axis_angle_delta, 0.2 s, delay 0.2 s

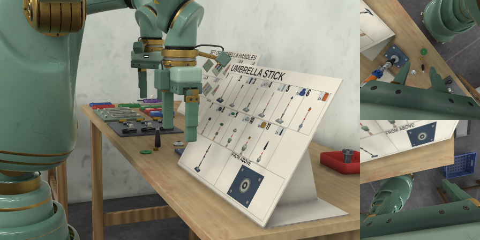R 291 -407 161, 0 0 -100, 0 -100 0, 110. L 368 -1 168, 0 -1 -100, -57 82 -1, 49. Base. Camera -28 -1226 353, 36 91 -19, 93 -36 1

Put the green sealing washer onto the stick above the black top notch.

right position: 0.0 0.0 0.0
left position: -1.2 0.8 -9.8; rotation: -0.41 0.89 -0.20 0.1
base: 0.0 0.0 0.0
